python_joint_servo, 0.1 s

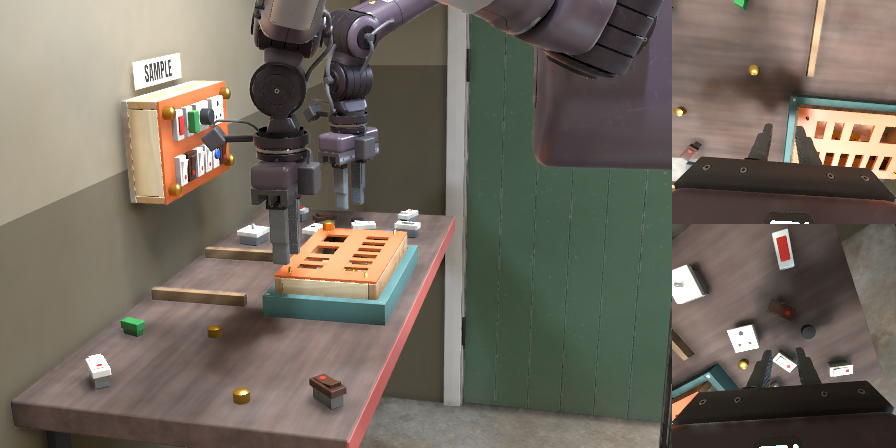R joints 112 50 -127 108 -67 7 -12, 456 -259 62, 0 0 -100, -40 -92 0, 33. L joints 114 35 -121 113 -67 12 -15, 437 141 99, 0 0 -100, 1 -100 0, 32. Torso joints 749. Base. Camera 98 1119 432, 26 -92 -28, -96 -26 -3
right.servo_j([1.958, 0.881, -2.224, 1.886, -1.166, 0.120, -0.211])
right.gripper.move(0.033)
left.servo_j([1.993, 0.608, -2.106, 1.966, -1.173, 0.208, -0.257])
left.gripper.move(0.032)
torso.move(0.749)
base.move(0.000, 0.000, 0.000)

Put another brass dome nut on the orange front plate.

right.servo_j([1.959, 0.880, -2.224, 1.885, -1.166, 0.120, -0.212])
left.servo_j([2.000, 0.654, -2.161, 1.890, -1.165, 0.220, -0.383])
